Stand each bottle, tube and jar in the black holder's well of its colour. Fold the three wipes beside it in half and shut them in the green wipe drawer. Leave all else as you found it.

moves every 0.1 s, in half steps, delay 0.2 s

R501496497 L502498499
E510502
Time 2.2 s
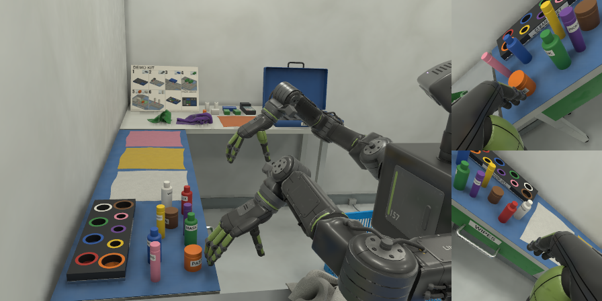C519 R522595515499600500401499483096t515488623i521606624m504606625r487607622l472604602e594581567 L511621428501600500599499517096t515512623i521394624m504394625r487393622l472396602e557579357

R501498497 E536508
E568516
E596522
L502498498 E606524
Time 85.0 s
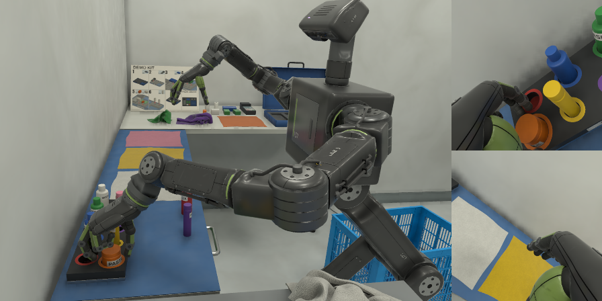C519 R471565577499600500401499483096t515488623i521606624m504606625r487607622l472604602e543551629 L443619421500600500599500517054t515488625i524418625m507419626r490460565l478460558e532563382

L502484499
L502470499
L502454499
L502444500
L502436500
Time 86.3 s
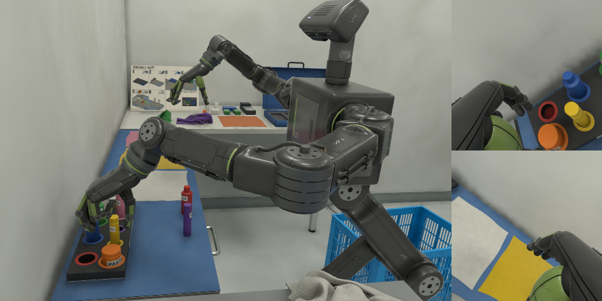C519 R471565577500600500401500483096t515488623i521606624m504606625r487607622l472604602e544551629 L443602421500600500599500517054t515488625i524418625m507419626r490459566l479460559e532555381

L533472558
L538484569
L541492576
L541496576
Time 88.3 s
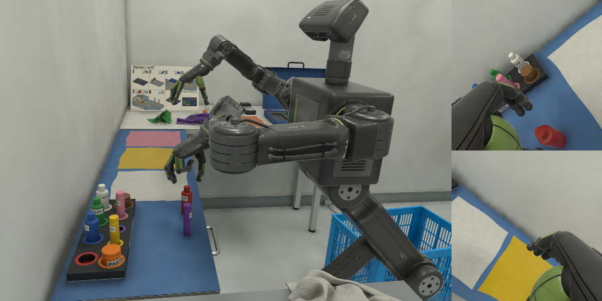C519 R471565577499600500401499483096t515488623i521606624m504606625r487607622l472604602e543551629 L477604489500600499599500517054t515488625i524418625m507419626r490459566l479460559e506555416

L502532499
L502522499
L502512499
hold
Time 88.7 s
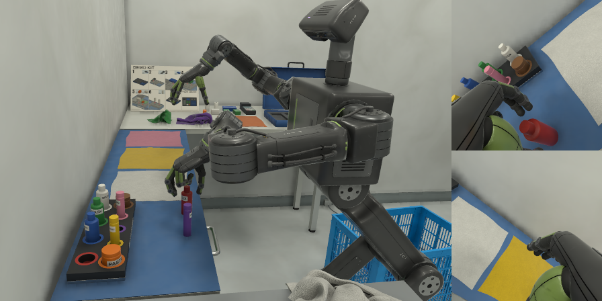C519 R471565577499600500401499483096t515488623i521606624m504606625r487607622l472604602e543551629 L478613489500600500599500517054t515488625i524418625m507419626r490459566l479460559e507560416

hold
L502498499t500495500i500505500m500506500
hold
Li500505500m500506500
Lt500496500i500505500m500506500
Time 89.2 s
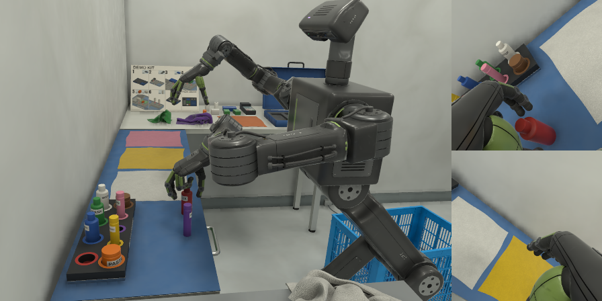C519 R471565577499600500401499483096t515488623i521606624m504606625r487607622l472604602e543551629 L478615489500600500599500517052t515487625i524419626m507420626r490459566l479460559e507561416

Lt500496500i500505500m500506500
Lt500496500i500506500m500506500
Lt500495500i500506500m500506500
Lt500495500i500506500m500506500
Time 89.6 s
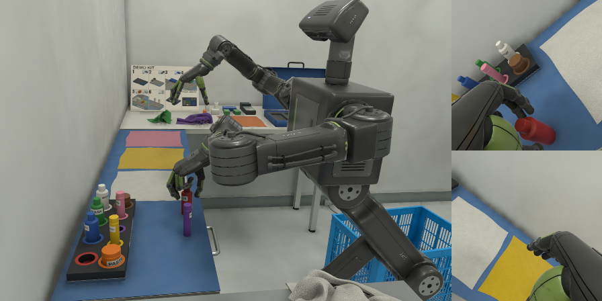C519 R471565577499600500401499483096t515488623i521606624m504606625r487607622l472604602e543551629 L478615489500600500599500517039t515481625i524426626m507428626r490459566l479460559e507561416

Lt500494500i500506500m500506500
Lt500499500i500506500m500501500
Li500506500
Lt500493498i499502499m499504498
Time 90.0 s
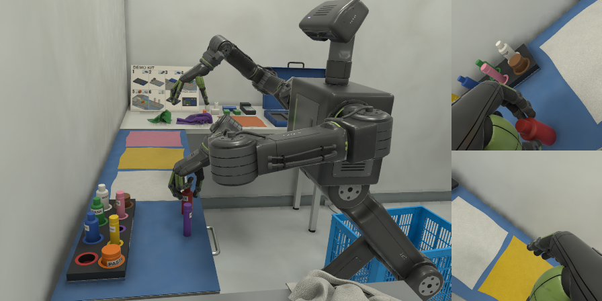C519 R471565577499600500401499483096t515488623i521606624m504606625r487607622l472604602e543551629 L478615489500600500599500517028t515477625i524434626m507434626r490459566l479460559e507561416

Lt501487498i499502499m499506498r500500498l500500499
Lt501487497r500500497l500500497
Lt501489498i499504499
Lm500506498r500500497l501500498
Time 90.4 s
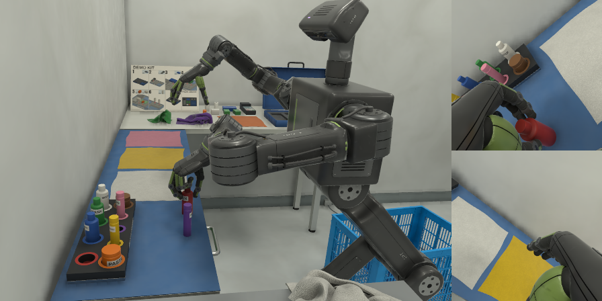C519 R471565577499600500401499483096t515488623i521606624m504606625r487607622l472604602e543551629 L478615489500600500599500517026t515476625i524435626m506435626r490459565l479460559e507561416

Li499505498r500500497l501499498
hold
Lr500500497l500500498
L500494498l500500498
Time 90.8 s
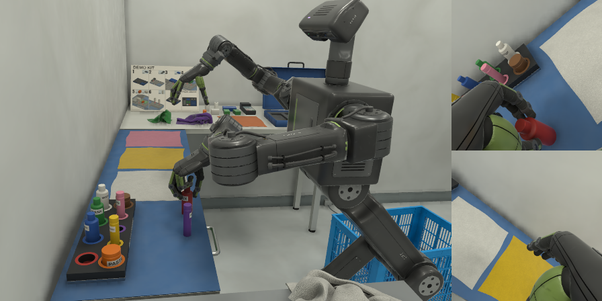C519 R471565577499600500401499483096t515488623i521606624m504606625r487607622l472604602e543551629 L478615489500600500599500517025t515475625i524435625m506435626r490459561l479460555e507561416

L500478498t500489498i499505499m500507498r500499497l500500498
L502456499l500499498
L502438499t500488497
L502426499r499499498l500499499
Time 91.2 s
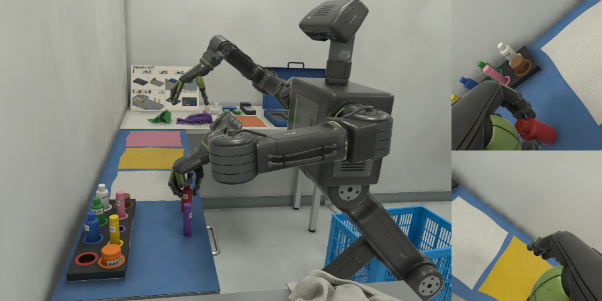C519 R471565577499600500401499483096t515488623i521606624m504606625r487607622l472604602e543551629 L477612489500600500599500517025t515475625i524435625m506435626r490459558l479460553e507560416

L502416499t501487496i500506498m500507497
L500412494t501487497r500499499
L484426473e509466482
L467450450i499505499r500499500e518482461
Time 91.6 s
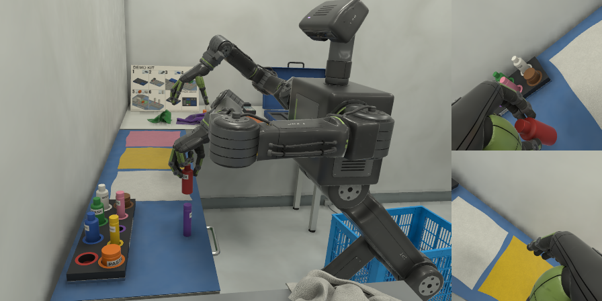C519 R471565577499600500401499483096t515488623i521606624m504606625r487607622l472604602e543551629 L478596489500600500599500517025t515475624i524435625m506436626r490458556l478458551e506551416

Re500500500 L455474433e523496448
L451490426
L449496423
L449500423
